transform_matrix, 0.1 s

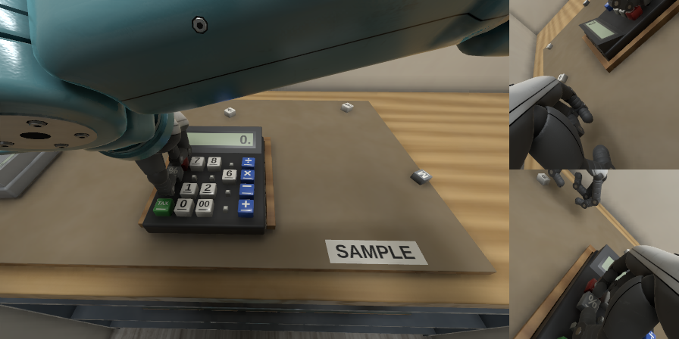R 430 166 908, 0 1 -100, 98 20 0, 8, tips 18 30 107, 18 62 107, 7 45 63. L 581 344 894, 0 0 -100, -22 97 0, 20, tips 16 -22 106, 17 -72 108, 6 -43 74. Base. Head 11 47. Camera 257 15 1132, 67 13 -73, 19 -98 0
right matrix: -0.201 0.980 0.002 0.430 0.980 0.201 0.006 0.166 0.006 0.004 -1.000 0.908; gripper: 0.008; thumb: 0.018 0.030 0.107; index: 0.018 0.062 0.107; middle: 0.007 0.045 0.063
left matrix: -0.975 -0.223 -0.004 0.581 -0.223 0.975 0.001 0.344 0.003 0.002 -1.000 0.894; gripper: 0.020; thumb: 0.016 -0.022 0.106; index: 0.017 -0.072 0.108; middle: 0.006 -0.043 0.074
base: 0.000 0.000 0.000
head: 0.194 0.818

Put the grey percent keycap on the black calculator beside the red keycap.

right matrix: -0.201 0.980 -0.002 0.430 0.980 0.201 0.003 0.166 0.003 -0.001 -1.000 0.905; gripper: 0.013; thumb: 0.018 0.026 0.108; index: 0.018 0.065 0.108
left matrix: -0.975 -0.223 -0.004 0.582 -0.223 0.975 0.001 0.344 0.003 0.002 -1.000 0.893; middle: 0.007 -0.043 0.074
